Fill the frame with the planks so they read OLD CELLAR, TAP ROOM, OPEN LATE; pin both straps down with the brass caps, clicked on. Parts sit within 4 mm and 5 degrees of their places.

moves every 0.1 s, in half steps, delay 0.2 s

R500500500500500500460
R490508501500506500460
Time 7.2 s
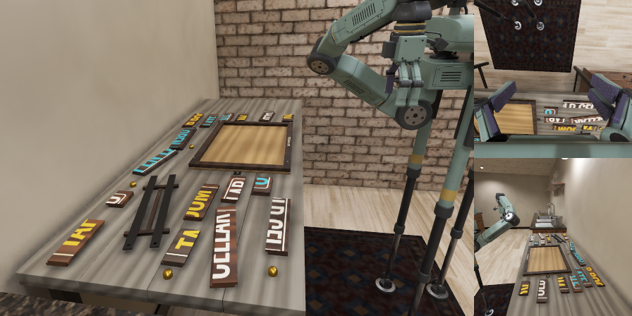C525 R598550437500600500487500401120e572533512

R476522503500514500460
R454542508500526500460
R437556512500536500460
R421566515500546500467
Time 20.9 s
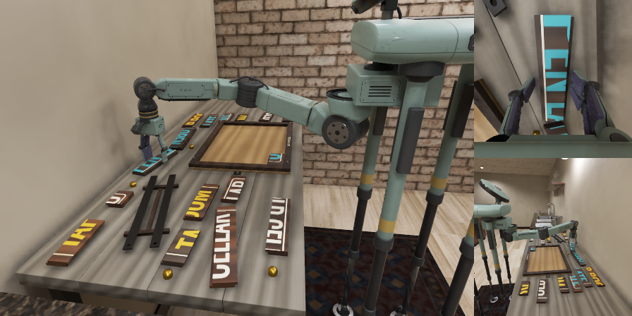C525 R423613501500600500409500541064e510563525

R500500500500500500474
hold
hold
hold
hold
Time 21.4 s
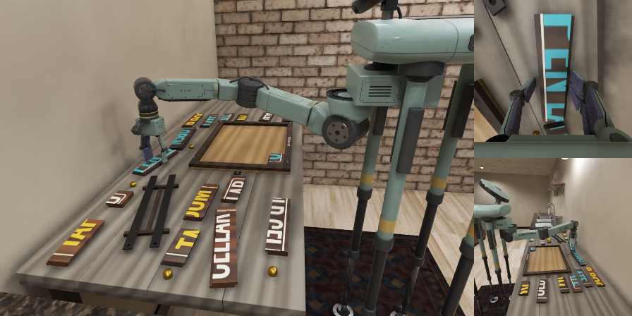C525 R423613501500600500409500541055e510563525

hold
hold
hold
hold
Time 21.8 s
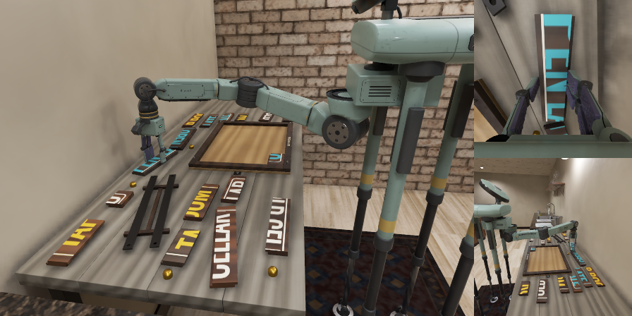C525 R423613501500600500409500541049e510563525

hold
R500480500
R504458501
R522444503500498500500
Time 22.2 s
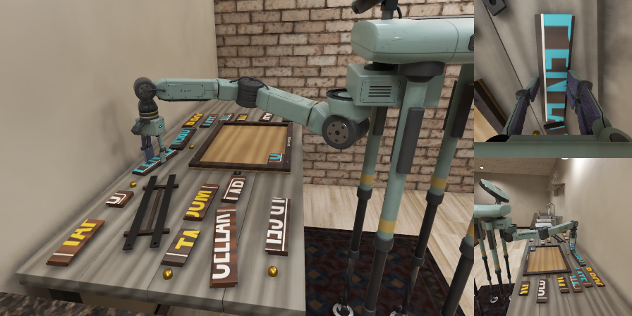C525 R423613501500600500409500541048e510563525

R545448511500496500500
R575460518500496500500
R598474523499494498500
R617488526499494498500
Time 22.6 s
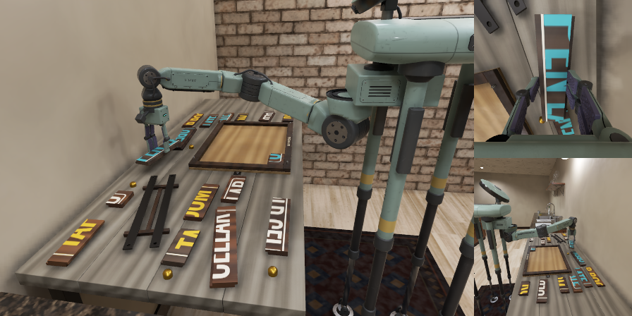C525 R432601503499600500408499539048e517557531

R628496526499492496500
R637500530499492496500
R636498530499492496500
R636500530499492498500
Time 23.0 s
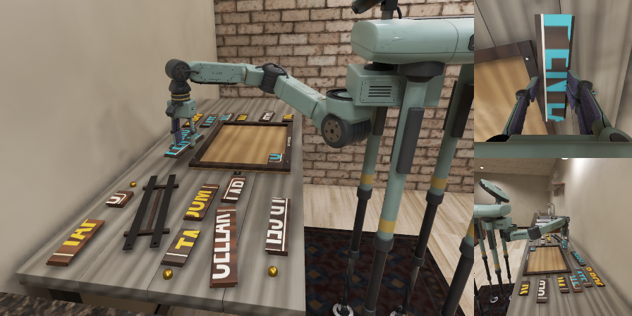C525 R454600507499600501406499534048e532555544

R633500529499492496500
R636500530499492496500
R633500529499492496500e632500527
R633500529499492498500e640490512
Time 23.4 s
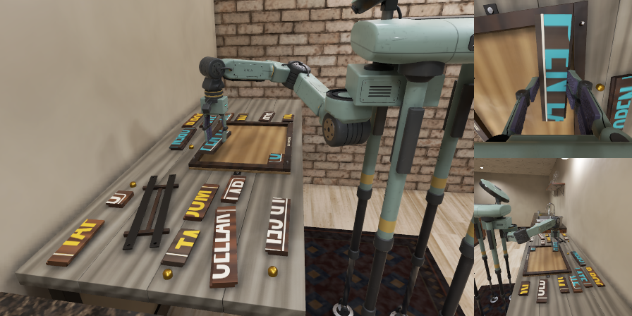C525 R485600515499600501404499528048e563556558

R633500529499492498500e642502505
R633500529499492498500e647508493
R633500529497492497500e651500475
R624504528499494496500e644502465
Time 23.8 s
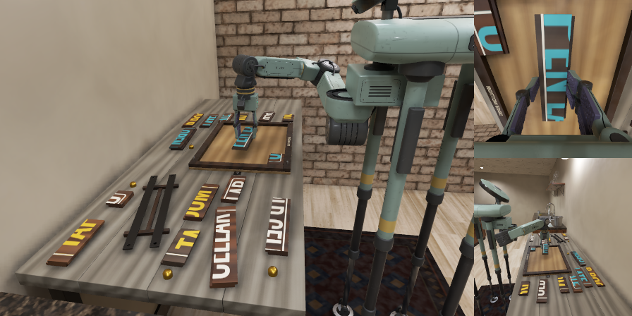C525 R512600520499600501403498523048e593556559

R603508522499494498500e626496455
R576516516e592500460
R552520511499496498500e563510474
R525520507
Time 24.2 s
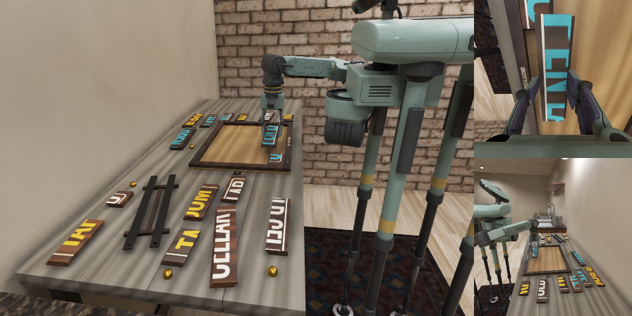C525 R534602525499600500402499519048e620557551

R508514504
R500508500
R500504500
hold
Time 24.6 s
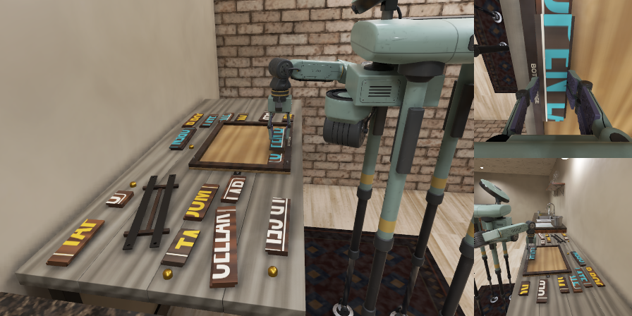C525 R537605526500600500402500518048e623559550

hold
hold
R498504501
R499510503
R499518503
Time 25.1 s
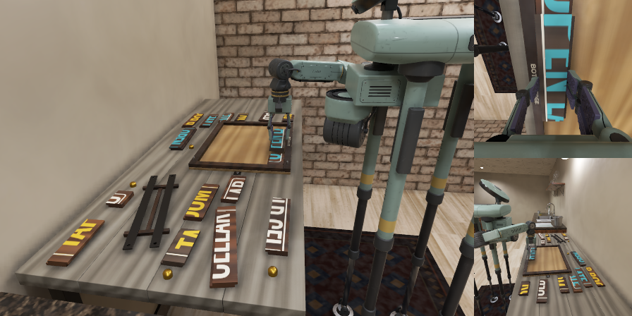C525 R538605526500600500402500518048e623559550

R500520500
R502516499
R501508497
R501502497
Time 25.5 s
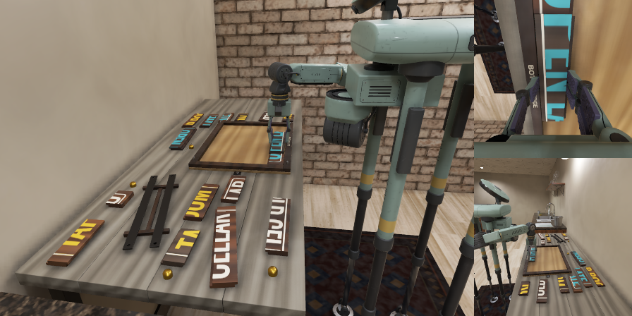C525 R537609526500600500402500518048e624561550

R501500496
hold
hold
hold
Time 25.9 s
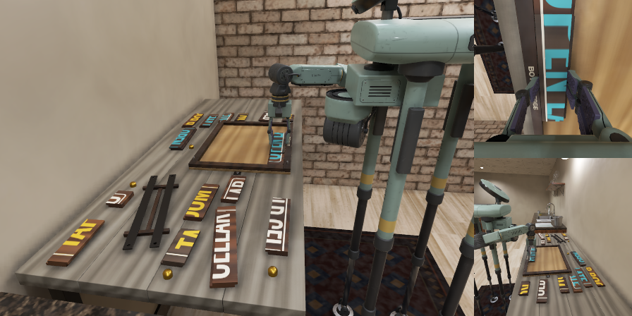C525 R538609526500600500402500518048e624561550

R500500500500500500516
hold
hold
hold
hold
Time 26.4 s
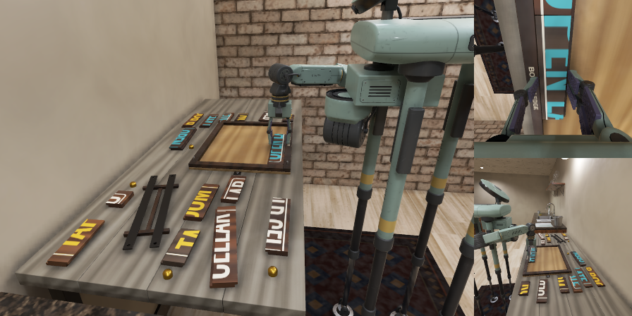C525 R538609526500600500402500518056e624561550

hold
R500494500
R500480500
R490470503
R473468509
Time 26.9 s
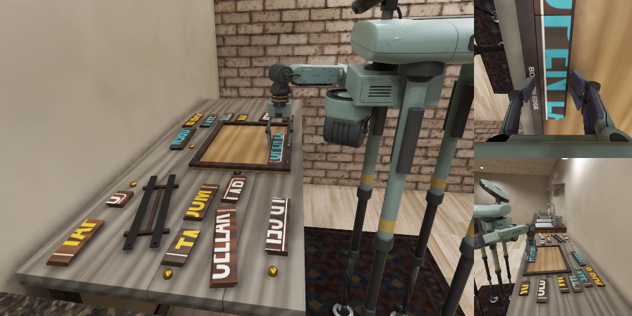C525 R538609526500600500402500518064e624561550

R449472518
R424478526
R403488533500498500500
R392496537e399480526
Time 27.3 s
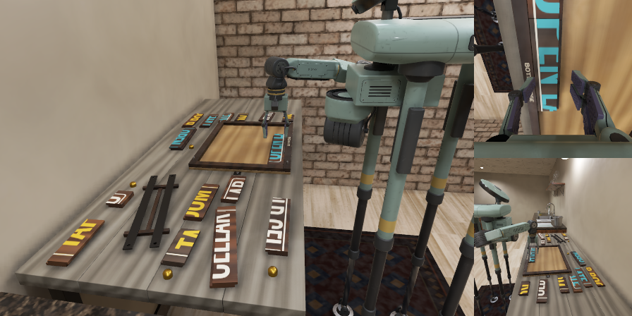C525 R532603527500600500402500518064e618557552

R385500541e395484521
R383502541501498502500e394490515
R382502540
R382500540501498502500
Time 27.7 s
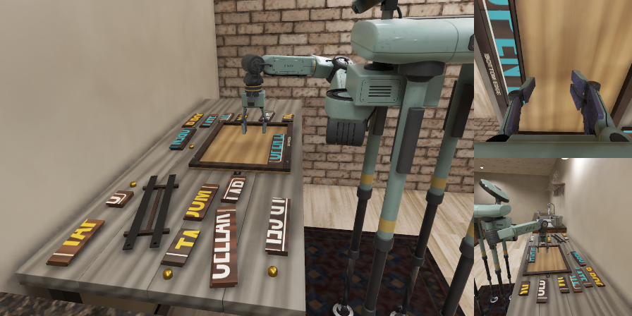C525 R508601536501600499401501517064e592553558

R382500540
R385502541503498501500
R385502541503498503500
R385500541503498503500
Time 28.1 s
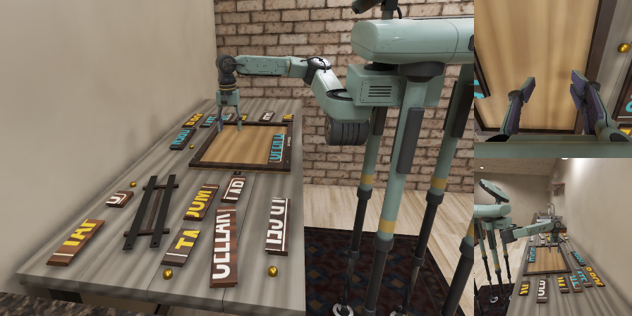C525 R484601544501600499401501515064e569553558

R383500541
R381502540503498501500
R390504537
R400508534503498503500
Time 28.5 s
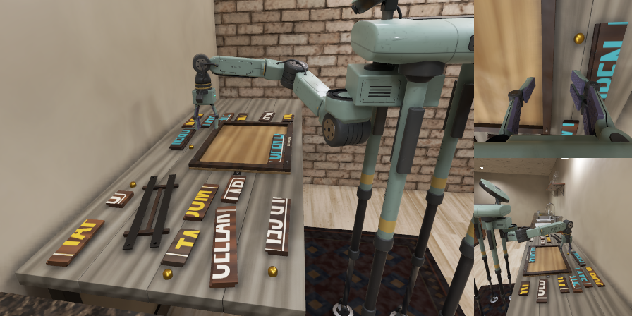C525 R460601552501600499401501514064e545555551

R423512529503498503500
R444516522
R466516513
R485516507
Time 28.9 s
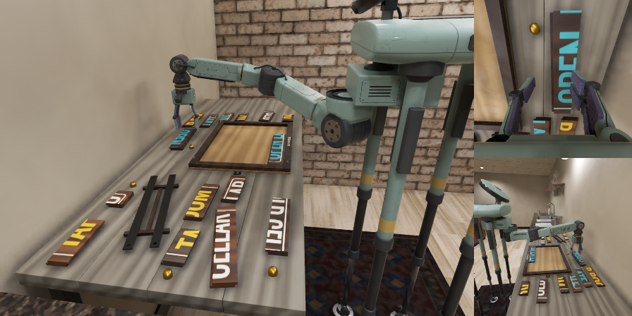C525 R441603558501600499401501513064e527558541

R497512503
hold
R501502502
hold
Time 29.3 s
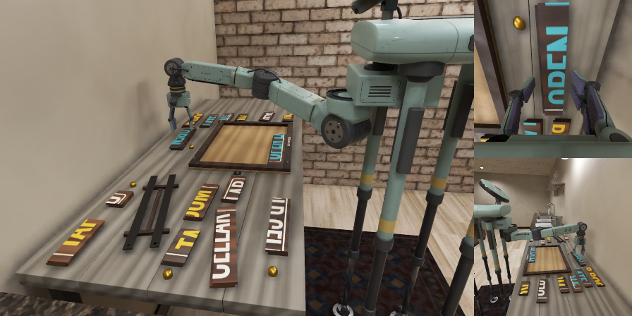C525 R438605559500600500401500513064e525560540

hold
hold
R499520498498498501500
R499538496
R499540496
